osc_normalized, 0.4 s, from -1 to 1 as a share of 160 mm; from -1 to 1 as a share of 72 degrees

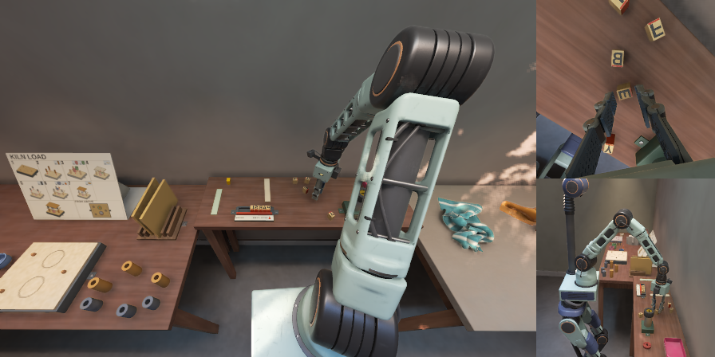R 476 -116 43, -1 1 -100, 77 -64 -1, 34. Base. Camera 0 130 659, 68 -4 -73, -6 -100 0

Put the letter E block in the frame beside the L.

[0.003, -0.001, -0.034, -0.007, -0.005, 0.000, 0.50, 0.000, 0.000, 0.000]
